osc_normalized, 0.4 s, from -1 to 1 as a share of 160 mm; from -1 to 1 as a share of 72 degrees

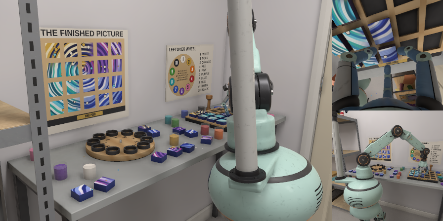R 194 -557 909, 0 1 -100, -85 -52 -1, 53, tips 0 -36 146, 30 16 146, -30 17 146. Base. Camera -272 890 1297, 50 -83 -25, -85 -52 2

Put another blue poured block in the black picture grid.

[0.094, 0.299, 0.102, 0.004, 0.001, 0.053, 0.14, 0.000, -0.006, 0.000, 0.009, 0.013, 0.000, -0.012, 0.006, 0.000, 0.000, 0.000, 0.000]
